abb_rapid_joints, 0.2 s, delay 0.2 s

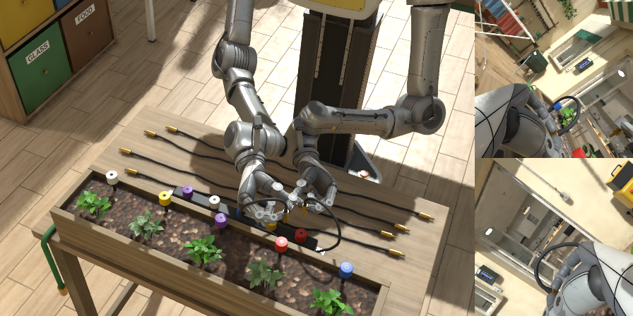R joints 46 -3 -31 60 -2 -9 116, 810 174 245, 26 97 0, 96 -26 -4, 0, tips 18 41 121, 19 62 122, 7 48 68, -11 47 60. L joints 22 18 -36 104 124 80 -17, 705 177 146, 100 -9 -1, -9 -100 3, 0, tips 18 -41 122, 19 -62 122, 7 -48 68, -11 -46 60. Torso joints 743. Base. Camera 1452 369 1097, -62 -29 -72, -43 90 1
T_ROB_R: MoveAbsJ [45.6,-3.5,-31.1,60.3,-1.7,-9.4,115.8], vmax, fine, tool0;
T_ROB_R: g_MoveTo 0.0;
T_ROB_R: Set_thumb [18.2,41.5,121.4];
T_ROB_R: Set_index [19.3,62.4,122.1];
T_ROB_R: Set_middle [7.0,48.3,67.9];
T_ROB_R: Set_ring [-10.9,46.8,60.2];
T_ROB_L: MoveAbsJ [22.4,18.4,-35.6,103.6,124.2,79.9,-17.4], vmax, fine, tool0;
T_ROB_L: g_MoveTo 0.0;
T_ROB_L: Set_thumb [18.2,-41.2,121.6];
T_ROB_L: Set_index [19.2,-62.0,122.4];
T_ROB_L: Set_middle [7.0,-48.2,68.0];
T_ROB_L: Set_ring [-11.2,-46.4,60.2];
Set_torso [743.3];
Set_base [0.0,0.0,0.0];

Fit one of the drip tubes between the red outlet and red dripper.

T_ROB_R: MoveAbsJ [44.6,-6.1,-29.0,52.8,-2.0,-2.5,112.5], vmax, fine, tool0;
T_ROB_R: Set_thumb [22.2,74.1,102.1];
T_ROB_R: Set_index [26.4,32.0,100.7];
T_ROB_R: Set_middle [7.0,48.1,67.9];
T_ROB_R: Set_ring [-10.9,46.9,60.2];
T_ROB_L: MoveAbsJ [21.5,17.4,-37.8,97.2,121.3,78.0,-10.8], vmax, fine, tool0;
T_ROB_L: Set_thumb [22.9,-73.5,101.9];
T_ROB_L: Set_index [26.1,-30.8,100.2];
T_ROB_L: Set_middle [7.0,-48.0,68.0];
T_ROB_L: Set_ring [-11.1,-45.8,60.4];
Set_base [-0.1,0.0,0.0];
